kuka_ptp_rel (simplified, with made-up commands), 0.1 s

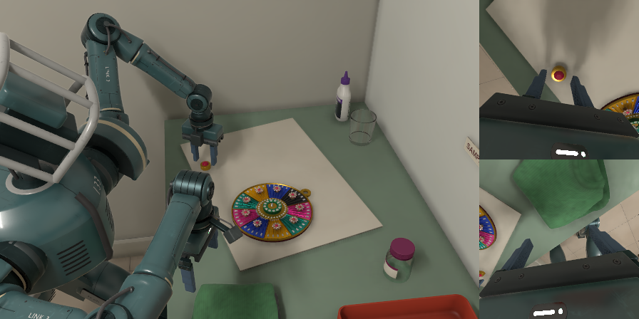R joints 103 8 -83 100 -75 97 -86, 349 45 153, 0 0 -100, 0 -100 0, 110. L joints 36 139 -71 129 112 -51 76, 157 505 39, 0 -1 -100, 100 -6 0, 48. Torso joints 150. Base. Camera 672 -567 963, -28 73 -62, 94 33 -3

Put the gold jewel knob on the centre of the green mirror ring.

R: PTP_REL {A1 0.00, A2 0.05, A3 0.01, A4 0.06, A5 0.00, A6 -0.01, A7 0.02}
L: PTP_REL {A1 -0.49, A2 -0.77, A3 -0.40, A4 -0.10, A5 -0.77, A6 0.63, A7 0.61}
L: GRIP(35.8)
